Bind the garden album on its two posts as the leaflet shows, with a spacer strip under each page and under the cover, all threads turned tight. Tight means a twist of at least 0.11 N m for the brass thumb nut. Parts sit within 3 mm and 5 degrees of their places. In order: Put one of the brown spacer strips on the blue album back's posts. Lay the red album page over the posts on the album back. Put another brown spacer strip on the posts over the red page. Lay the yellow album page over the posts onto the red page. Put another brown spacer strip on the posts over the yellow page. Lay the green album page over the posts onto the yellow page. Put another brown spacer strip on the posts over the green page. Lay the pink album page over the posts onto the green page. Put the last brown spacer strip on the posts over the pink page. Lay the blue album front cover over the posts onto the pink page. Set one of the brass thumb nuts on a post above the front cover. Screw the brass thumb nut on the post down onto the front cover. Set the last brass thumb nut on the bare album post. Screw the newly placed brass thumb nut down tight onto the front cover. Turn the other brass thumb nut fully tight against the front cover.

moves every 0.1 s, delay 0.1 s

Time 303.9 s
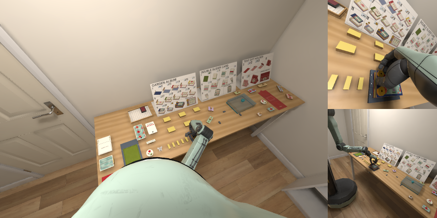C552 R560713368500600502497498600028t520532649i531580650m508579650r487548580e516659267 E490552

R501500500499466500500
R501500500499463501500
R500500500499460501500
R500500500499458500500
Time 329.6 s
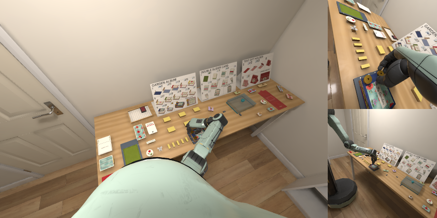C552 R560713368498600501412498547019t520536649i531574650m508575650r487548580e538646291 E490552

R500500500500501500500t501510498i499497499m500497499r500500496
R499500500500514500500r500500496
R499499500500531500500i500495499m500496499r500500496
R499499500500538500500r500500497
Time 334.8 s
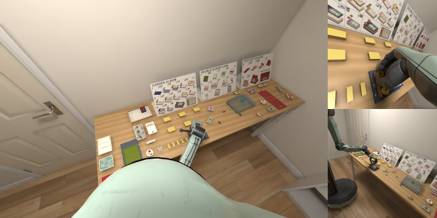C552 R560713368501600501533498594026t519533648i531579650m508578650r487548580e511661263 E490552

Rt500503500i500496500m500496500
Rm500496500
Rt500498500i500496500m500496500
Ri500501500m500498500
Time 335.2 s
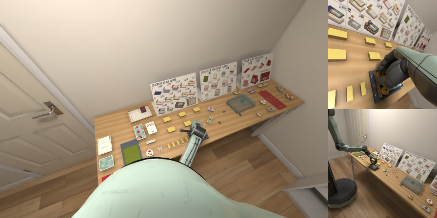C552 R560713368500600502533498594019t519536648i531574650m508573650r487548580e511661263 E490552

Rt501510498i499496499m500496498r500500498
Rt502522494i498491497m499492496r500500496
R500500500500502500500t503525492i498489496m499490495
R500501500500508500500t502517495i499491497m499492496r500500496
R500501500500515500500t502518495i499490497m500491496r500500497
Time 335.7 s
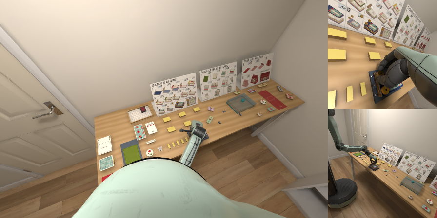C552 R560713368500600501534499594015t519538648i530573649m508571649r487549576e511661263 E490552

R500500500500518500500t503520494m500490496r500500497
R500501500500518500500t504523492i498489496m500489495r500500497
R500501500500518499500m499488495r500501497
R500501500500519499500t507525491i498489496m499487494r500501497
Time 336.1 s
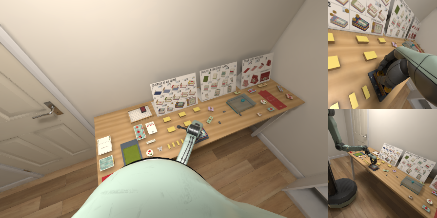C552 R560713368500600501556499583014t516538648i531572649m509572649r487549573e510661262 E490552

R500501500500519500500t508527491r500501497
R500501500500519500500i498489496m499486494
R500501500500520500500r500501498
R500501500500519500500t509526491r500502499
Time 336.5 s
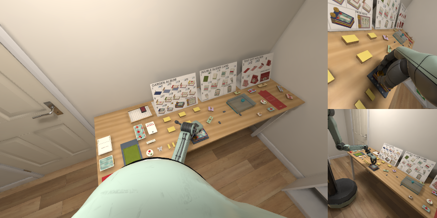C552 R560713368501600501577498563014t516538648i531571649m509572649r487550569e509661264 E490552

R500501500499512500500
hold
hold
Rt507519494i498491497m499493496
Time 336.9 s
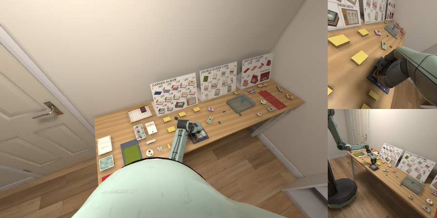C552 R560713368502600501588498548013t516539648i531572649m508569649r487552568e509660267 E490552

Rt502505499i499497499m500498499
Rt500499500i500501500m500501500
hold
Rt500499500m500501500
Ri500501500m500501500
Rt500497500i500503500m500504500
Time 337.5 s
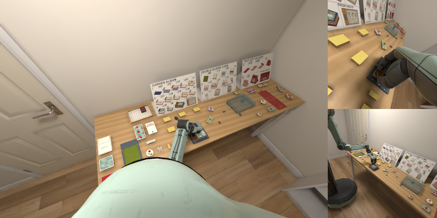C552 R560713368502600500588498548017t516536648i531574649m508571649r487552568e509660267 E490552

Rt501495500i500506500m501509500r500498504
Rt503496500i499507500m501510500r500497507
Rt503499501i499507501m500506501r500497508
R500500500500497500500i499505501m500501501r500499507
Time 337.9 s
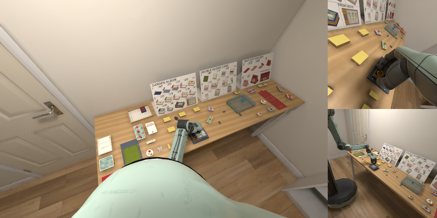C552 R560713368502600500588498548029t518532648i531580649m509580649r487549573e509660267 E490552

R500499500500487500500
R500499500500477500500i500499500r500500503
R501499499501473500500i500497500
R501499499501473500500
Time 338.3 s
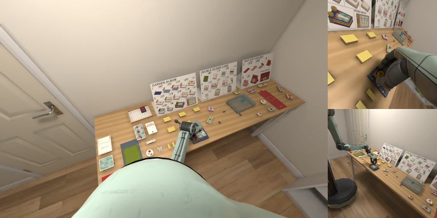C552 R560713368502600501573498568029t519533649i530583650m508580650r487548579e509661264 E490552

R500499500500473500500i500498500
R500500500500474501500
R501501500500477501500t501503500i500498500m500498500
R501500500501486500500t501506500i500495500m500495500
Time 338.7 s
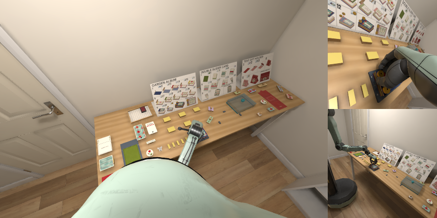C552 R560713368501600501540499592028t519533649i530580650m509580650r487548579e510661262 E490552

hold
Rt500501500i500495500m500495500
Ri500495500m500495500
Ri500495500m500495500
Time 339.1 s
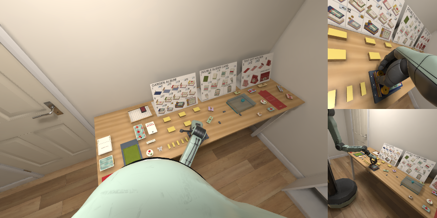C552 R560713368501600502533498594020t519536649i530575650m509574650r487548579e511661263 E490552

Ri500494500m500501500
Rt501510498i500497499m499497499
Rt502521494i499493497m499492496r500500497
Rt502524492i498492496m499490496r500500496
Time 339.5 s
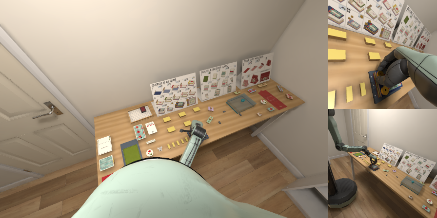C552 R560713368501600502533498594017t520536649i531572650m508572650r487548579e511661262 E490552

R500501500500502500500t501519494m500493497
R500501501500508500500t501520493i498490496m500492496r500500497
R500500501499515500500r500500497
R500500501500518500500t503523492i498489496m499490496r500500497
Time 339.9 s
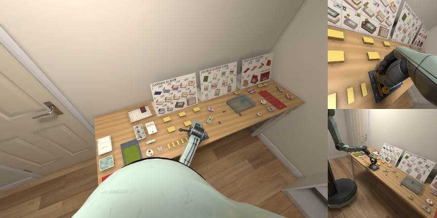C552 R560713368501600502541498591014t519539648i530572649m508572649r487548575e511661262 E490552

R500500500500518500500t504525491i498488496m499489495r500501497
R500500500500518500500t506523493i498490497m500490496r500501497
R501501500500518500500t507525491i498488496m500489495r500501497
R501501500500519500500t509528490i498488495m499487494r500501497
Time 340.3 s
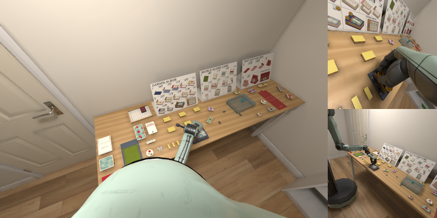C552 R560713368501600502565498576013t515539648i531570649m508572649r487549571e509661262 E490552

R501500500499520499500t511528490
R502500499499520499500i497489496r499501498
R502500499500519500500t514528490m500486494r499502499
R502500499500512500500
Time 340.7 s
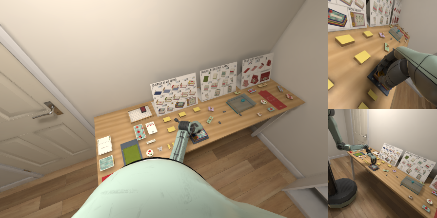C552 R560713368502600501584498554011t512540648i532568649m507572649r486551568e509660265 E490552

Rt516528490
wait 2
Rt512520494i497492497m499490496
Rt504506499i499498499m500497499
R501501499t500499500i500501500m500501500
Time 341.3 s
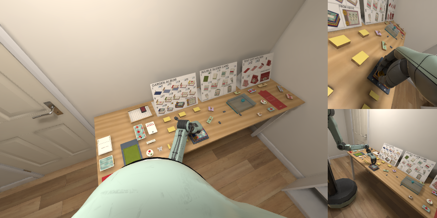C552 R560713368502600501587498549012t512539648i531569649m508572650r486552568e509660267 E490552

R501501499
Rm500501500
Rt501500500i500500499m500501500
R499500500t500498500i500502500m500504500
Rt503494500i500507500m500506500r500498504
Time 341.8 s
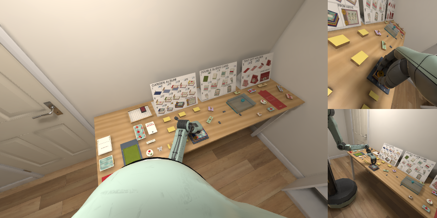C552 R560713368502600501588498548017t512537648i532571649m508574650r486552568e509660267 E490552

Rt506494500i500509500r500499506
Rt506497500i499506500r500499506
R500500500500497500500t504500501i499502501r501499506
R500499500500486500500r501499505
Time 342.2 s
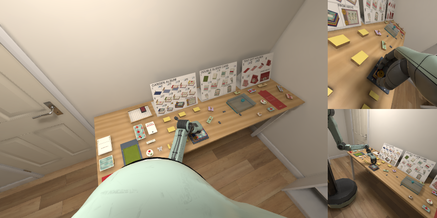C552 R560713368502600501588498548029t517531648i532580649m508579650r486551573e509660267 E490552

R500498500500476500500r500498505
R500499499500473500500r500499503
R501499499500474500500
R501499500500474500500
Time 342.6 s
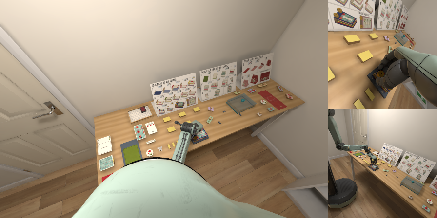C552 R560713368502600501569498572028t519532649i531580650m508580650r486548579e509661263 E490552

R500501501501474501500
R500501500501477501500t501503500i500497500m500498500
R501500499500486500500t501506500i500494500m500495500
Ri500494500
